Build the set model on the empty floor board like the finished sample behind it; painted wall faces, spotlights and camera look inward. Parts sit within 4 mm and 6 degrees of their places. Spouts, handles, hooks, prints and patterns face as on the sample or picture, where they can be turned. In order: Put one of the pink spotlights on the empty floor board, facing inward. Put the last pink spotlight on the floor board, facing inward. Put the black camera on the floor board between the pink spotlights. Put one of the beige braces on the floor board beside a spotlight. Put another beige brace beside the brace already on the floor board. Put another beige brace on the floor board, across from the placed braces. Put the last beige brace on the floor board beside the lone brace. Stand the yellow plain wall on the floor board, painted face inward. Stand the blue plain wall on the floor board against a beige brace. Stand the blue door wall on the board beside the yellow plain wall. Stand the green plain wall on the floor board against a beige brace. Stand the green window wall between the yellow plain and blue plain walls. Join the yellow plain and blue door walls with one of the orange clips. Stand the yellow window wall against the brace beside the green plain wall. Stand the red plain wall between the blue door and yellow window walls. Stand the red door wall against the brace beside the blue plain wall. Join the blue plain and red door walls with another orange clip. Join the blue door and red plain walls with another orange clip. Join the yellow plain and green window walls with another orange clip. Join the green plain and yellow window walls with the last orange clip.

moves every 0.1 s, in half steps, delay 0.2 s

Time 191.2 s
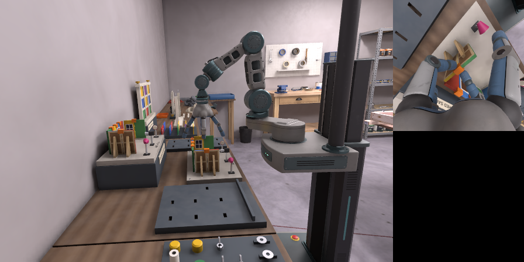C514 R501578520500600498503498400027t500476656i602500654m500522657r399500654e561472523

R515450532500512500500i513500490r487500491
R524448554502518501500r490500492
R530452570503524499500i505500496r492500494
R534458578501526498500
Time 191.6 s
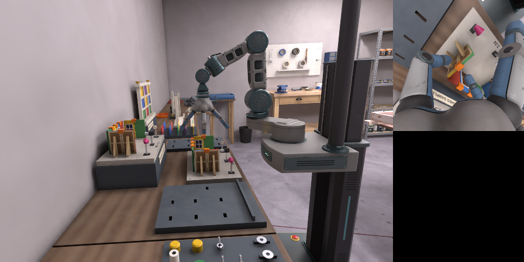C514 R502570523499600498499498400050t500466657i619500643m500534657r384500645e567472524

R533462580501526498500r498500498
R531472573501522498500
R527484561501518498500
R518500538501512498500
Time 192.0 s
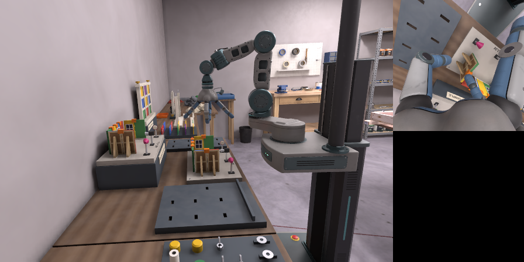C514 R509561539499600500481499402050t500466657i623500639m500534658r377500639e576472526

R508510520
R503510507
hold
hold
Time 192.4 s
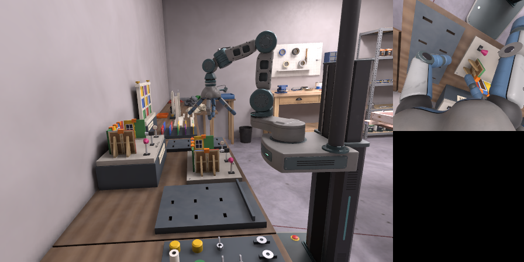C514 R513560548500600500472500404049t500466657i624500639m500534658r376500639e578472527

R500500500
hold
hold
hold
